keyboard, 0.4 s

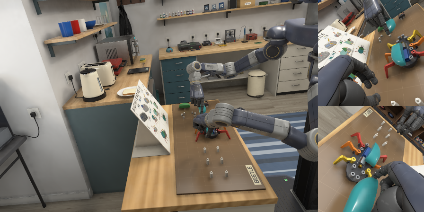R 173 563 1124, 0 100 4, -3 4 -100, 60, tips 15 -4 125, 15 96 126, 6 45 63, -10 43 56, -22 42 51. L 143 539 825, -8 97 25, 30 26 -92, 16, tips 15 -31 124, 23 -62 125, 6 -62 125, -10 -40 66, -21 -39 60. Base. Camera 1480, -5 42 91, 99 12 0

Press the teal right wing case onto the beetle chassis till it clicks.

R> d39 r21 s82 j1 x15
